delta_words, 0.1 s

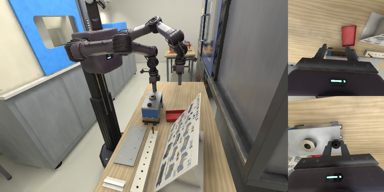R 33 471 931, 0 100 0, 25 0 97, 28. L 205 385 848, 0 100 0, -24 0 -97, 62. Base. Camera 624, -5 49 87, 99 10 0

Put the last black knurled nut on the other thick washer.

R down 2 cw 27 close 28 L down 1 B500500500
